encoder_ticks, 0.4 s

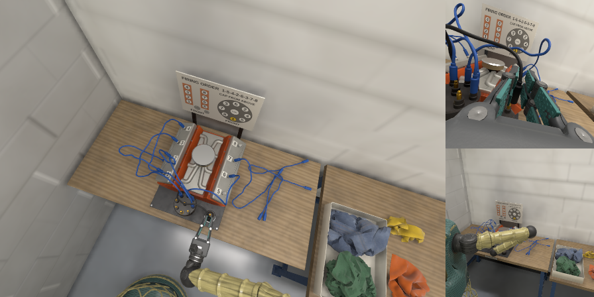R joints 88 61 38 130 -38 96 128, 628 -358 245, 97 -23 1, -23 -97 -1, 15. Torso joints 822. Base. Camera 527 -365 1303, 40 -3 -91, 7 -100 6
3054,2745,2479,3531,1619,3143,3501,15,822,0,0,2048

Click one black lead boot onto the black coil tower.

3052,2730,2492,3491,1647,3124,3515,8,822,0,0,2048
